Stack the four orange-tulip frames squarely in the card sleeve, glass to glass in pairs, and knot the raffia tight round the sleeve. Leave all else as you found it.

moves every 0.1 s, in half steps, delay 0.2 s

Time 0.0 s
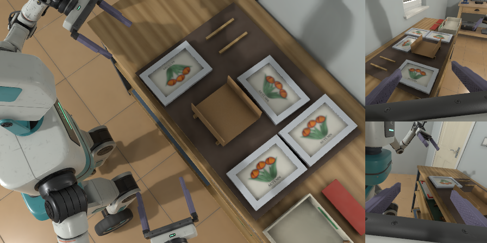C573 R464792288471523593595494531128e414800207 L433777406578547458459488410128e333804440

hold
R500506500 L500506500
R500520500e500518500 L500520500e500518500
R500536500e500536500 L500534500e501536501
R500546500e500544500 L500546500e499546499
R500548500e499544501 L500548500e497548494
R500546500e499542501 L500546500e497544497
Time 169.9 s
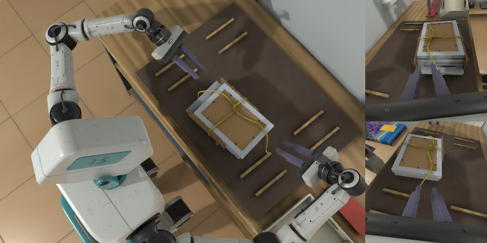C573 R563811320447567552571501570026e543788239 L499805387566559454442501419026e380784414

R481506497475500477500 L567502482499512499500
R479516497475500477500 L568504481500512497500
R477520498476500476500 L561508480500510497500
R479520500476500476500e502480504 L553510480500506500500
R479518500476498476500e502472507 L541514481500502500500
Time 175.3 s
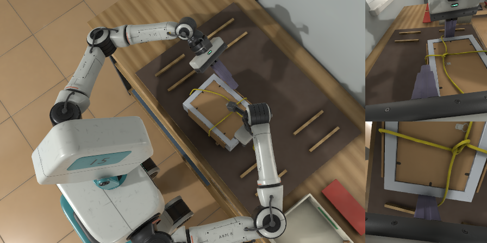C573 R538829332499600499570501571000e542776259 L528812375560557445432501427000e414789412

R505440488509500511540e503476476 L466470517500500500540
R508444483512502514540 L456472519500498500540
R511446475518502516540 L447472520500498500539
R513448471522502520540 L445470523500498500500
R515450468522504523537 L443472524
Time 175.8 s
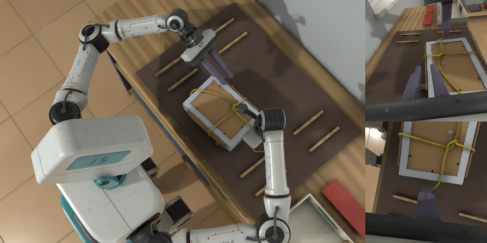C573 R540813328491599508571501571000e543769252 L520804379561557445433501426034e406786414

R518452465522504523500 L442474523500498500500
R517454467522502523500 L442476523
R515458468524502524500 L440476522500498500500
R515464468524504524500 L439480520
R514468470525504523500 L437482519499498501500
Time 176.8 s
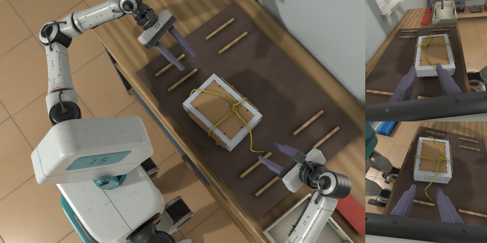C573 R549790311454573551575500567052e541776222 L487791391564557448436501423051e375780413

R504494493506500508500 L483496507
hold
R500500500500500500500
hold
hold
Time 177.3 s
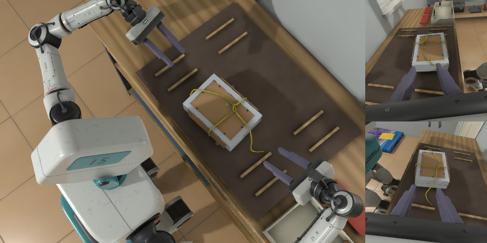C573 R551787307448562559575501566052e540778218 L479789393564557449437501422051e368779411

L500500500
hold
hold
hold
hold
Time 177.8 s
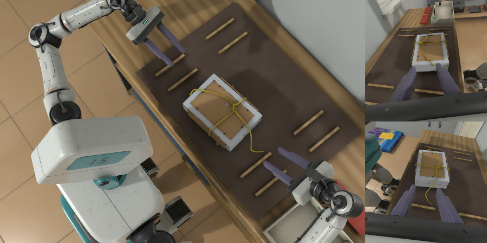C573 R551787307448562559575501566052e540778218 L479789393564557449437501422051e368779411

hold
hold
hold
hold
hold
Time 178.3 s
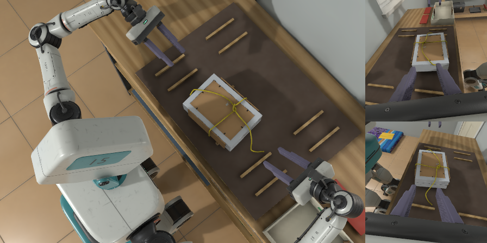C573 R551787307448562559575501566052e540778218 L479789393564557449437501422051e368779411

done
